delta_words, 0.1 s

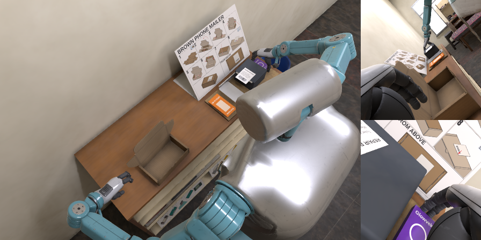R 360 1196 963, 0 100 0, -70 0 72, 83, tips 15 -2 125, 21 96 126, 4 97 125. L -279 1065 282, 22 93 30, -55 37 -75, 40, tips 15 -19 124, 21 -74 125, 4 -74 125. Base. Camera 1223, -5 88 47, 100 6 0

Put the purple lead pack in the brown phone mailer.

R up 6 close 15t501525501i499484502m500492500 L close 1t500500500i500500500m500500500 B500500500
